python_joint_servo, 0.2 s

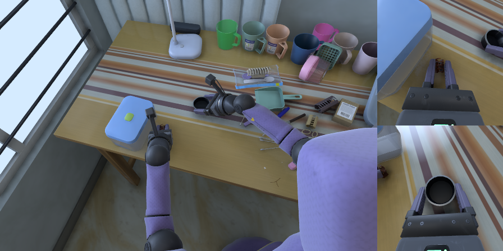R joints 60 14 -33 52 -128 39 -22, 607 -82 20, 72 42 -56, 50 -86 0, 58. L joints 54 17 -36 69 -147 45 3, 586 81 27, 76 -32 -57, -39 -92 0, 19. Torso joints 234. Camera 154 138 733, 48 -17 -86, -46 -88 -9
right.servo_j([1.046, 0.236, -0.582, 0.907, -2.237, 0.688, -0.392])
right.gripper.move(0.058)
left.servo_j([0.940, 0.299, -0.623, 1.213, -2.563, 0.778, 0.056])
left.gripper.move(0.019)
torso.move(0.234)

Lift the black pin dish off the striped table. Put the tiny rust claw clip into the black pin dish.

right.servo_j([1.055, 0.265, -0.586, 0.997, -2.249, 0.758, -0.342])
right.gripper.move(0.050)
left.servo_j([0.971, 0.325, -0.617, 1.283, -2.533, 0.858, 0.063])
left.gripper.move(0.012)
